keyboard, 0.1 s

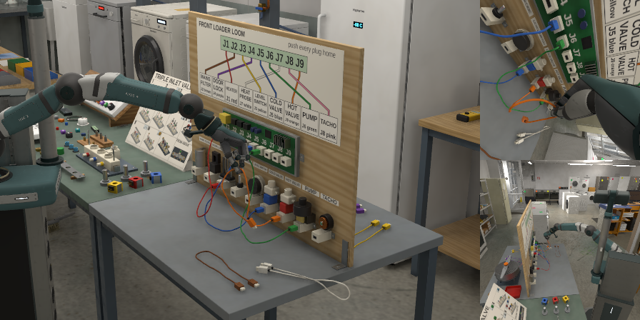R -6 743 2042, 23 87 -44, 88 0 47, 0, tips 15 42 125, 16 53 126, 6 44 69. Base. Camera 995, 0 33 94, 100 1 0

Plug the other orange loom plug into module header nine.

> r14 s2
